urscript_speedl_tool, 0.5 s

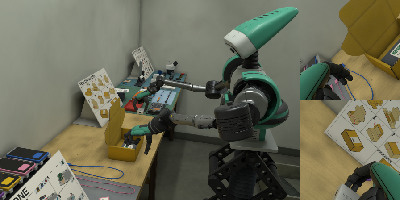R -21 653 1649, -1 100 1, -99 -1 16, 34, tips 15 22 124, 23 70 125, 6 70 125, -10 43 56, -22 42 51. L -19 589 1057, -16 98 8, 87 17 -45, 71, tips 15 -4 124, 24 -90 125, 6 -90 125, -10 -40 66, -21 -39 60. Base. Camera 1540, 2 33 94, 100 -6 0

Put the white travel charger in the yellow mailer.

speedl(in_tool([0.140, -0.047, -0.065, 0.00, 0.00, 0.00]), a=5) # right
rq_move(205) # right
set_thumb([0.000, 0.000, 0.000]) # right
set_index([0.000, 0.000, 0.000]) # right
set_middle([0.000, 0.000, 0.000]) # right
set_ring([0.000, 0.000, 0.000]) # right
set_little([0.000, 0.000, 0.000]) # right
speedl(in_tool([0.000, 0.000, 0.000, 0.00, 0.00, 0.00]), a=5) # left
rq_move(66) # left
set_thumb([0.000, 0.000, 0.000]) # left
set_index([0.000, 0.000, 0.000]) # left
set_middle([0.000, 0.000, 0.000]) # left
set_ring([0.000, 0.000, 0.000]) # left
set_little([0.000, 0.000, 0.000]) # left
set_base([0.000, 0.000, 0.000])
